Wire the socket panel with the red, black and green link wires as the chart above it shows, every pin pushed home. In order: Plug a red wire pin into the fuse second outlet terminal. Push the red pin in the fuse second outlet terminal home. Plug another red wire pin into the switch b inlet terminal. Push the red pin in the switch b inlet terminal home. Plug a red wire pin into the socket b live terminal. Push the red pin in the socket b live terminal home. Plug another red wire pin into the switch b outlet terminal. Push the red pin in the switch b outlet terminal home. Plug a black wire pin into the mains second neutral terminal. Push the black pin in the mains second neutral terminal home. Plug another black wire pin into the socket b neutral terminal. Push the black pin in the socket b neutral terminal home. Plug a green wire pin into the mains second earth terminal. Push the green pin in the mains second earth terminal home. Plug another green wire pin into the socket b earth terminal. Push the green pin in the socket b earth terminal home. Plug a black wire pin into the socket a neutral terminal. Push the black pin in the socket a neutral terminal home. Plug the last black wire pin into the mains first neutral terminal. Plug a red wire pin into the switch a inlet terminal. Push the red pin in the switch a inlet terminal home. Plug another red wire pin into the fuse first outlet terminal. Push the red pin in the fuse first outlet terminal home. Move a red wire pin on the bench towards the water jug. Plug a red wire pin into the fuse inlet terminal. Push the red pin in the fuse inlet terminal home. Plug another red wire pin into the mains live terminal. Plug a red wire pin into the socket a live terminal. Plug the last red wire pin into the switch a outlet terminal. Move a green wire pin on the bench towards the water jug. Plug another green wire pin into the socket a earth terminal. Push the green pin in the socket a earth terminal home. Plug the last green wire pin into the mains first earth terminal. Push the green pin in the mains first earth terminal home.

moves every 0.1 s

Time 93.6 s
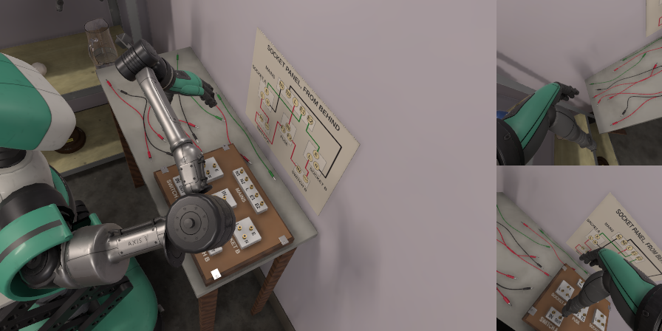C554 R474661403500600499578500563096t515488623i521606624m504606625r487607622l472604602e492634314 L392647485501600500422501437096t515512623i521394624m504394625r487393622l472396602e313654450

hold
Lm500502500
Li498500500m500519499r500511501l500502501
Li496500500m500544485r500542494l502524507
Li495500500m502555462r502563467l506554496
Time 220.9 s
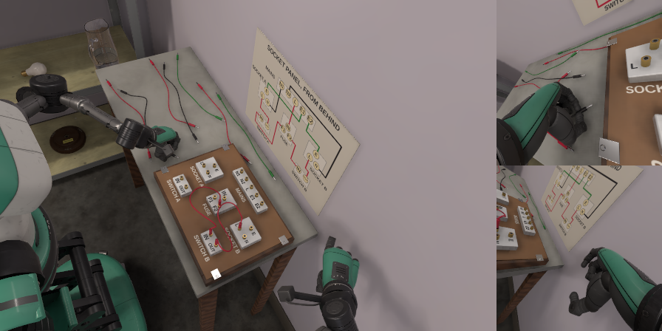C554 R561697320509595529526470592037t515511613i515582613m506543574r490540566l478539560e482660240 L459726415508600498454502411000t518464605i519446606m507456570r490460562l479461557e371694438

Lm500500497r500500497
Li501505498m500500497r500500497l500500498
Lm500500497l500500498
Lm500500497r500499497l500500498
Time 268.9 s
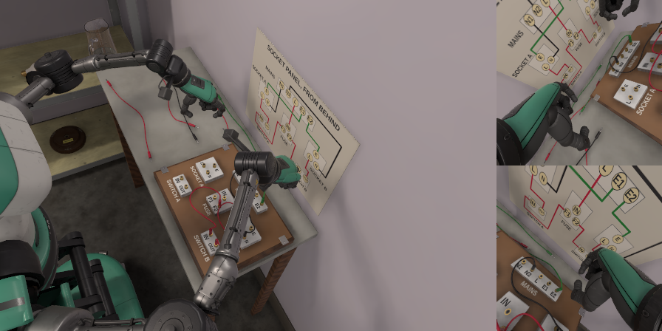C554 R532690369499600500577501564005t518532606i518561607m506544574r490540566l478540560e488645271 L483689424500600500400500493037t515489612i515418614m507457574r490460566l479461560e383674441

L500500500
B500501500
B500507500
B500519500
B500534500
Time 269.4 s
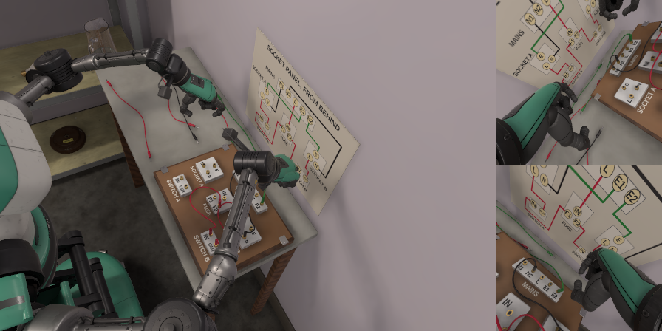C554 R531690370499600500577500564005t518532606i518561607m506544574r490540566l478540560e487645274 L483689426500600501400500493037t515489612i515418614m507457574r490460566l479461560e382674444

B500546500
B500554500
B500557500
B500557500
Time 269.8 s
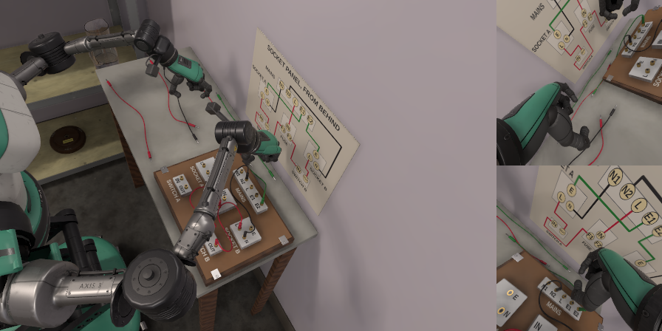C554 R520690390500600500577501564005t518532606i518561607m506544574r490540566l478540560e476645293 L471689446500600500400500493037t515489612i515418614m507457574r490460566l479461560e372674462

B500552500
B500545500
B500534501
B500520501
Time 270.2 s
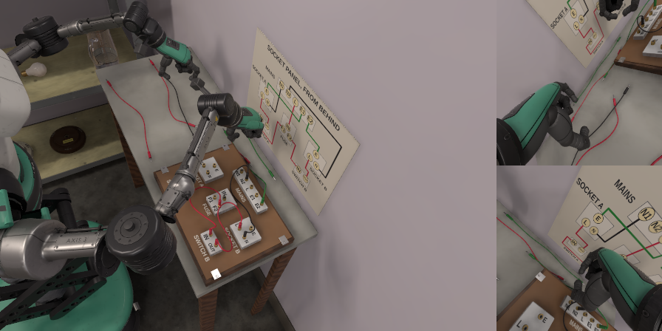C554 R510689408500600499577501564005t518532606i518561607m506544574r490540566l478540560e467645310 L462690463500600500400500493037t515489612i515418614m507457574r490460566l479461560e362674479

hold
hold
hold
hold
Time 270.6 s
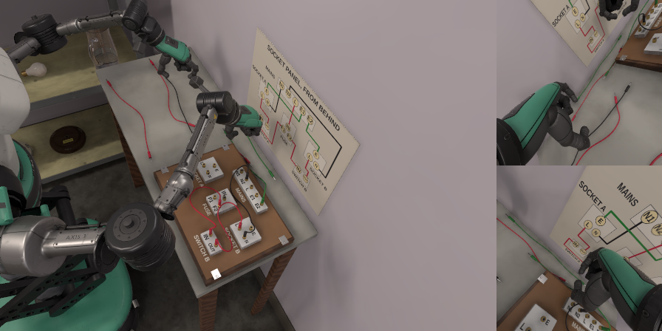C554 R511690408499600500577501564005t518532606i518561607m506544574r490540566l478540560e466645311 L462689463500600500400500493037t515489612i515418614m507457574r490460566l479461560e361674480

hold
hold
hold
hold
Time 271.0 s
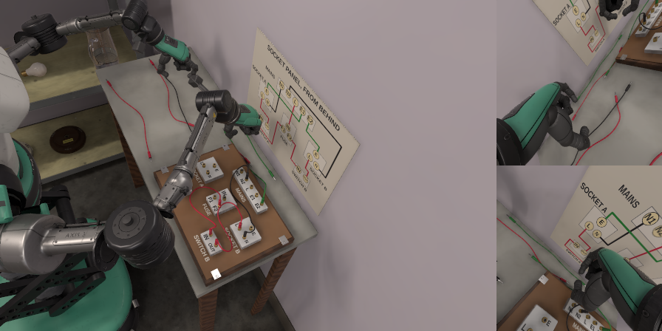C554 R510690409500600500577501564005t518532606i518561607m506544574r490540566l478540560e466645311 L461689464500600500400500493037t515489612i515418614m507457574r490460566l479461560e361674481

hold
hold
R498502505500501500500 L497500507
R496504512501502500500 L494500514
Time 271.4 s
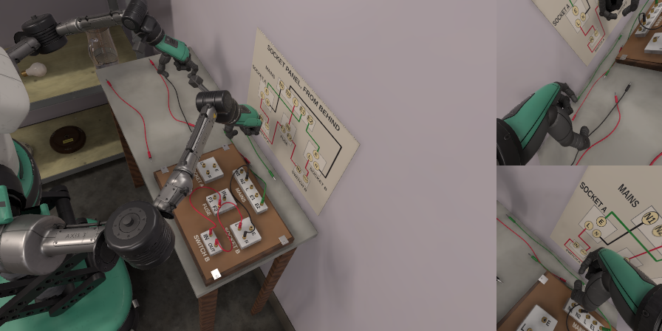C554 R510690409499600500577501563005t518532606i518561607m506544574r490540566l478540560e466645312 L461689465500600500400500493037t515489612i515418614m507457574r490460566l479461560e361674481

R492509521501504500500 L492500518
R489514529501506500500 L493500517
R488523533501507501500 L495500511
R489529534502508501500e499507533
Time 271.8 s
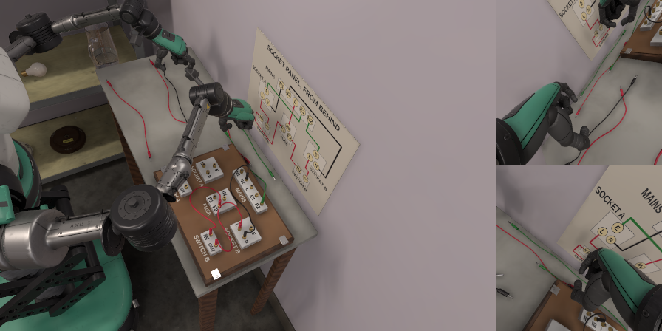C554 R506696420499600501582500557005t518532606i518561607m506544574r490540566l478540560e466646322 L458690471500600500400500493037t515489612i515418614m507457574r490460566l479461560e357674482

R490537530502509501500e498510530
R491541525502509500500e498514527
R492541519502507500500e499517522
R494537515502506500500e499517519
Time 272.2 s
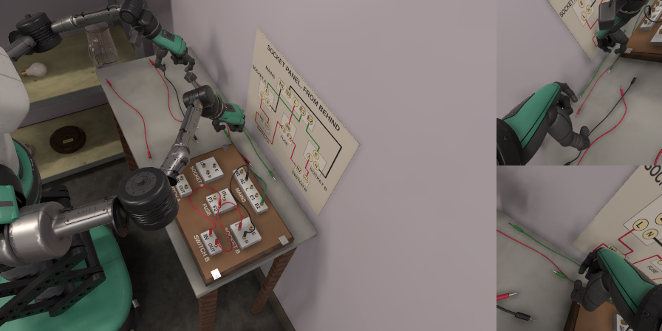C554 R502712431498600504588500547005t518532606i518561607m506544574r490540566l478540560e465652333 L458690471500600500400500493037t515489612i515418614m507457574r490460566l479461560e357674482

R496529510502505500500e499513513
R497520507e499508509
R499512502
R499506500500500500500
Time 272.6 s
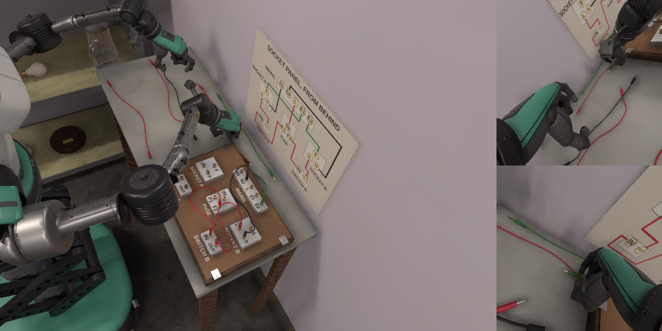C554 R500722434498600506590499543005t518532606i518561607m506544574r490540566l478540560e465656337 L458690471500600500400500493037t515489612i515418614m507457574r490460566l479461560e357675482

R500501500
hold
hold
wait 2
R501502501
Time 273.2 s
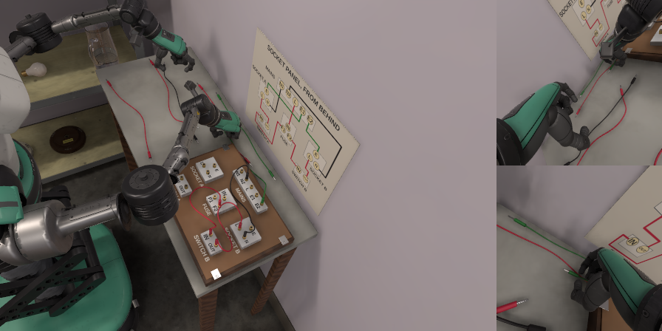C554 R500722434498600506590499543005t518532606i518561607m506544574r490540566l478540560e465656338 L458690471500600500400500493037t515489612i515418614m507457574r490460566l479461560e357675482

R503504502500499500500
R504507503500498500500
R505508504
R504508503501499500500
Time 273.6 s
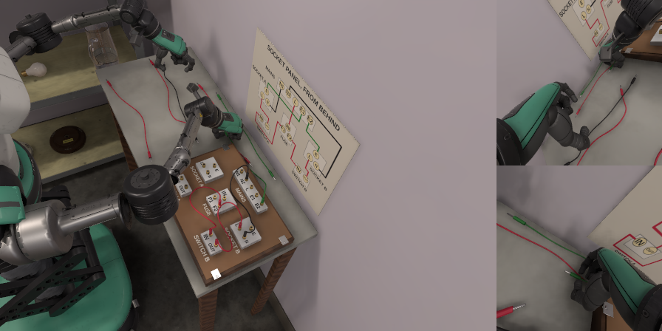C554 R502725435498600505589500545005t518532606i518561607m506544574r490540566l478540560e464659339 L458690471500600500400500493037t515489612i515418614m507457574r490460566l479461560e357675482

R503507502
R502505501
R501503500
hold
hold
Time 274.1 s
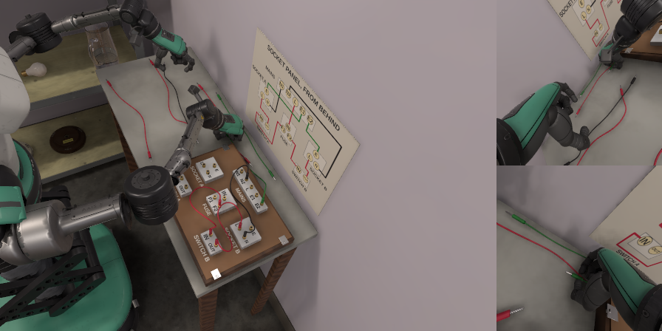C554 R503727436498600506589499545005t518533606i518561607m506544574r490540566l478540560e464660340 L458690471500600500400500493037t515489612i515418614m507457574r490460566l479461560e357675482

R500501500t500505500i500496500
hold
Ri500496500
R500501500i501496500
